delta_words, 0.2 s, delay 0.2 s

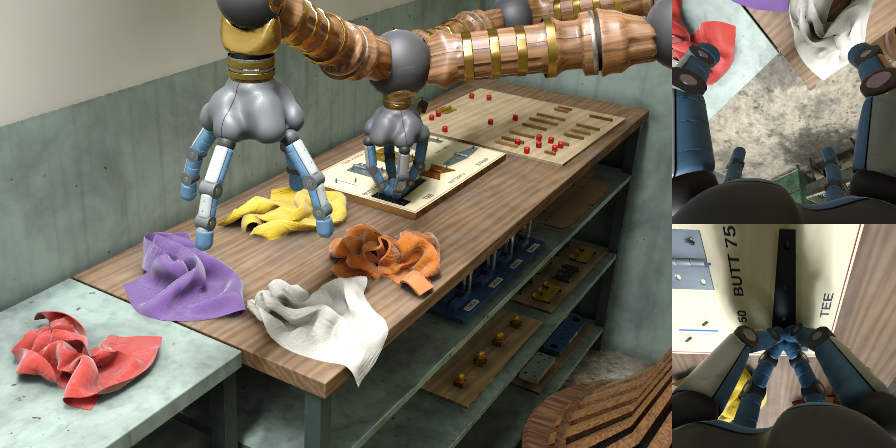R 140 706 1678, 3 100 4, 21 3 -98, 3, tips 0 -11 179, 11 0 180, -1 11 180, -12 0 180. L -99 487 1080, 0 100 0, 49 0 87, 195, tips 0 110 179, 110 0 179, 0 -110 179, -110 0 179. Base. Camera 746, 1 43 90, 100 -2 0

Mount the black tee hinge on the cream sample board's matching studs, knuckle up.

R away 1 open 9t500495500i504500499m501505499r496500499 L right 0 tipaway 0 B500500500
